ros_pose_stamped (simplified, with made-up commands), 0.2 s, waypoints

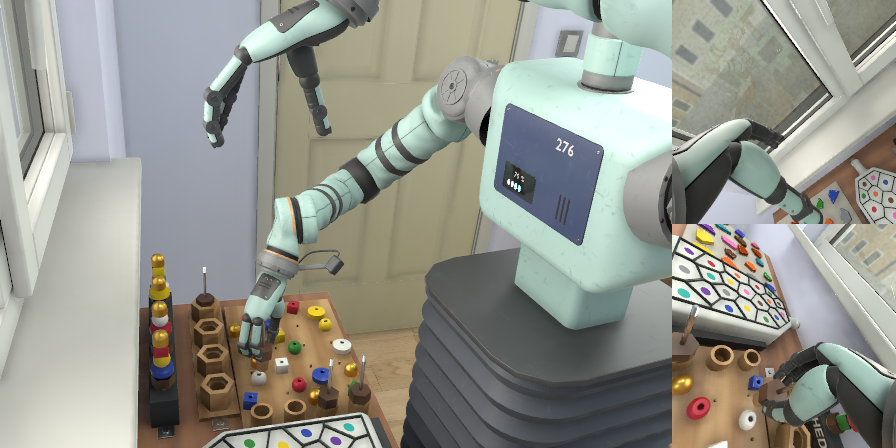R 414 -148 98, 0 0 -100, 80 60 0, 24, tips 13 20 104, 20 57 105, 6 57 105. L 482 83 530, 0 0 -100, -100 0 0, 81, tips 13 10 103, 18 -89 104, 3 -90 105. Base. Camera 637 590 705, -36 -82 -45, -93 37 8
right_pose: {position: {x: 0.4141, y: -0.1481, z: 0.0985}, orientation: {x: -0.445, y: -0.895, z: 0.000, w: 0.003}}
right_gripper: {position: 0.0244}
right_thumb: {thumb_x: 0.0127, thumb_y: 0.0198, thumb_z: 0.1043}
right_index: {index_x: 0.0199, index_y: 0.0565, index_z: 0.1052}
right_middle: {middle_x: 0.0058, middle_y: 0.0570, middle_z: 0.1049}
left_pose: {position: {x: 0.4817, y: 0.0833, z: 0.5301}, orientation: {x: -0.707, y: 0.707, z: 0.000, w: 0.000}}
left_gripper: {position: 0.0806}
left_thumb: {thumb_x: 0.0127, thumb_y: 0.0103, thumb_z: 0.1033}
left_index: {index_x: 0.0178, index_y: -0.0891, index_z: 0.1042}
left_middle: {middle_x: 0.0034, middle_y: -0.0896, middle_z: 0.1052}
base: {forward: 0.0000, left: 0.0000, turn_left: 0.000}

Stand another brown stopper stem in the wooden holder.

right_pose: {position: {x: 0.4319, y: -0.1943, z: 0.0979}, orientation: {x: -0.480, y: -0.877, z: 0.000, w: -0.001}}
right_gripper: {position: 0.0095}
right_thumb: {thumb_x: 0.0137, thumb_y: 0.0334, thumb_z: 0.1005}
right_index: {index_x: 0.0189, index_y: 0.0490, index_z: 0.1033}
right_middle: {middle_x: 0.0054, middle_y: 0.0506, middle_z: 0.1029}
left_pose: {position: {x: 0.4817, y: 0.0830, z: 0.5302}, orientation: {x: -0.707, y: 0.707, z: 0.000, w: 0.001}}
base: {forward: -0.0001, left: 0.0000, turn_left: 0.000}
